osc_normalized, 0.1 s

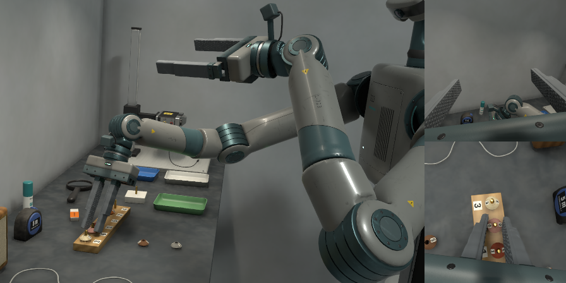R 810 38 38, 22 46 -86, 90 -43 0, 26. L 626 149 469, 82 -57 -7, -52 -79 32, 128. Camera 633 1134 523, -8 -97 -22, -99 6 9

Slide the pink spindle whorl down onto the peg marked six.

[0.000, -0.004, -0.002, -0.004, 0.004, 0.000, 0.35, 0.000, 0.000, 0.000, 0.000, 0.000, 0.000, -1.00]
